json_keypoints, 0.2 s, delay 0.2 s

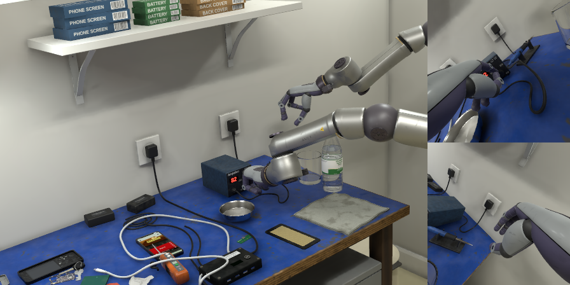R 763 -112 176, 33 12 -93, 94 -4 33, 30, tips 17 28 137, 25 75 138, 5 75 138, -11 31 88. L 776 190 18, 33 -21 -92, -78 49 -39, 0, tips 36 -86 103, 30 -127 132, 5 -27 84, -11 -25 77. Camera 69 1690 780, 46 -83 -33, -88 -46 -9
{"right": {"points": [723.3, -127.1, 288.2, 739.6, -111.2, 167.7, 787.1, -113.4, 184.4], "thumb": [16.8, 28.0, 137.0], "index": [24.6, 74.8, 137.6], "middle": [5.5, 75.0, 137.9], "ring": [-10.9, 30.9, 87.8]}, "left": {"points": [736.0, 215.4, 128.2, 768.0, 195.4, 13.8, 783.5, 185.5, 21.6], "thumb": [36.0, -85.6, 103.5], "index": [29.7, -126.6, 131.6], "middle": [5.5, -27.5, 83.8], "ring": [-10.6, -24.7, 76.7]}}

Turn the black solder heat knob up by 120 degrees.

{"right": {"points": [723.6, -127.0, 288.0, 739.8, -111.1, 167.5, 787.4, -113.3, 184.2], "thumb": [16.9, 27.9, 137.0], "index": [24.9, 75.6, 137.5], "middle": [5.5, 74.5, 137.8], "ring": [-10.9, 30.2, 87.2]}, "left": {"points": [732.4, 206.4, 125.5, 763.3, 187.1, 10.7, 778.9, 177.1, 18.3], "thumb": [36.4, -86.0, 103.7], "index": [29.7, -121.9, 133.6], "middle": [5.5, -27.2, 83.8], "ring": [-10.6, -24.7, 76.5]}}
